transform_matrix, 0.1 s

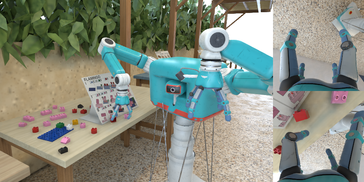R 353 -156 58, 0 0 -100, -41 91 0, 68, tips 0 -41 123, 97 0 108, 0 40 123, -97 0 108. L 403 432 274, 0 0 -100, 0 -100 0, 126, tips 0 73 123, 73 0 123, 0 -73 123, -73 0 123. Base. Camera 935 801 482, -56 -79 -24, -82 58 1
right matrix: -0.914 -0.407 0.002 0.353 -0.407 0.914 -0.002 -0.156 -0.001 -0.003 -1.000 0.058; gripper: 0.068; thumb: 0.000 -0.041 0.123; index: 0.097 0.000 0.108; middle: 0.000 0.040 0.123; ring: -0.097 0.000 0.108
left matrix: 1.000 -0.001 -0.003 0.403 -0.001 -1.000 0.000 0.432 -0.003 0.000 -1.000 0.274; gripper: 0.126; thumb: 0.000 0.073 0.123; index: 0.073 0.000 0.123; middle: 0.000 -0.073 0.123; ring: -0.073 0.000 0.123
base: 0.000 0.000 0.000

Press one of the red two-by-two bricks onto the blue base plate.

right matrix: -0.964 -0.267 0.000 0.359 -0.267 0.964 -0.003 -0.171 0.000 -0.003 -1.000 0.058; gripper: 0.061; thumb: 0.000 -0.040 0.123; middle: 0.000 0.038 0.123
left matrix: 1.000 -0.001 -0.004 0.403 -0.001 -1.000 0.000 0.432 -0.004 0.000 -1.000 0.274
